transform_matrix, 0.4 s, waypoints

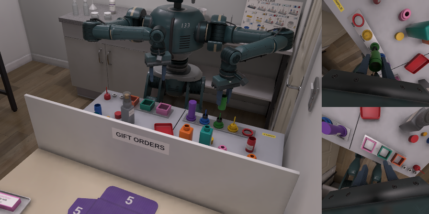R 340 -18 171, 0 0 -100, 51 -86 0, 45. L 411 289 143, 0 0 -100, 61 -79 0, 31. Base. Camera 1479 262 795, -81 -18 -56, -24 97 3
right matrix: 0.861 0.509 -0.003 0.340 0.509 -0.861 0.001 -0.018 -0.002 -0.002 -1.000 0.171; gripper: 0.045
left matrix: 0.794 0.609 0.000 0.411 0.609 -0.794 0.000 0.289 0.000 0.000 -1.000 0.143; gripper: 0.031
base: 0.000 0.000 0.000

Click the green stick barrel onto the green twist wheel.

right matrix: 0.861 0.509 -0.003 0.340 0.509 -0.861 0.000 -0.018 -0.002 -0.002 -1.000 0.171
left matrix: 0.770 0.638 0.005 0.408 0.638 -0.770 0.003 0.288 0.006 0.000 -1.000 0.107; gripper: 0.021
